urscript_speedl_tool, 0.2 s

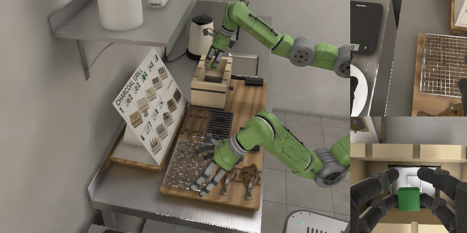R 143 750 1321, -35 93 6, 19 1 98, 21, tips 18 -18 147, 18 18 147, -18 20 147, -18 -20 147. L 60 778 701, -64 76 10, 16 0 99, 126, tips 18 74 147, 18 -74 147, -18 -74 147, -18 74 147. Base. Camera 1866, -1 62 78, 100 2 0

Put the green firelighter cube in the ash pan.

speedl(in_tool([0.010, 0.044, 0.010, -0.09, -0.01, 0.18]), a=5) # right
rq_move(213) # right
set_thumb([0.000, 0.000, 0.000]) # right
set_index([0.000, 0.000, 0.000]) # right
set_middle([0.000, 0.000, 0.000]) # right
set_ring([0.000, 0.005, 0.001]) # right
speedl(in_tool([0.000, 0.002, -0.001, 0.00, 0.00, 0.00]), a=5) # left
rq_move(0) # left
set_thumb([0.000, 0.000, 0.000]) # left
set_index([0.000, 0.000, 0.000]) # left
set_middle([0.000, 0.000, 0.000]) # left
set_ring([0.000, 0.000, 0.000]) # left
set_base([0.000, 0.000, 0.00])
